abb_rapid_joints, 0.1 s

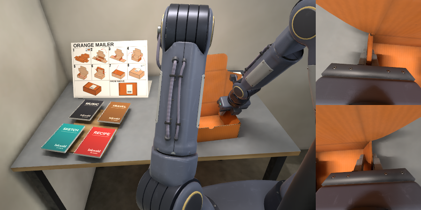R joints -51 41 -42 118 -9 6 25, 492 -106 44, 50 1 -86, 1 -100 -1, 25. L joints -46 42 -37 117 -38 6 54, 493 107 24, 49 -1 -87, -1 -100 0, 9. Torso joints 440. Base. Camera -176 226 596, 82 -5 -58, -10 -99 -6
T_ROB_R: MoveAbsJ [-51.4,40.8,-42.3,118.2,-8.9,5.7,25.0], vmax, fine, tool0;
T_ROB_R: g_MoveTo 25.5;
T_ROB_L: MoveAbsJ [-45.9,42.1,-36.5,117.4,-38.5,5.6,54.0], vmax, fine, tool0;
T_ROB_L: g_MoveTo 9.4;
Set_torso [440.0];
Set_base [0.0,0.0,0.0];

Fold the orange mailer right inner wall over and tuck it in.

T_ROB_R: MoveAbsJ [-50.1,41.9,-41.8,118.4,-8.9,4.2,24.9], vmax, fine, tool0;
T_ROB_R: g_MoveTo 6.4;
T_ROB_L: MoveAbsJ [-47.6,44.1,-38.9,117.8,-38.2,2.9,55.2], vmax, fine, tool0;
T_ROB_L: g_MoveTo 7.7;
